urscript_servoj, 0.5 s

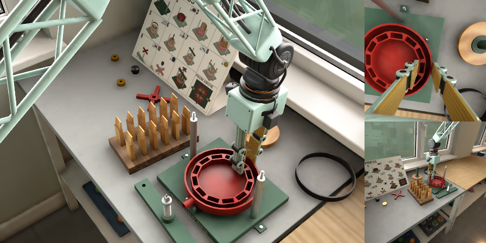R joints -2 52 90 0 40 -87, 882 33 63, -4 0 -100, 100 -2 -4, 36. Torso joints 158. Base. Camera 319 -409 906, 44 55 -71, 78 -63 -1
servoj([-0.0369, 0.9155, 1.5706, 0.0060, 0.6926, -1.5219])
rq_move(203)
set_torso([0.158])
set_base([0.000, 0.000, 0.0000])

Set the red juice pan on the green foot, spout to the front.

servoj([-0.0366, 0.9281, 1.5614, 0.0058, 0.7020, -1.5224])
rq_move(225)
set_base([0.000, 0.000, 0.0001])
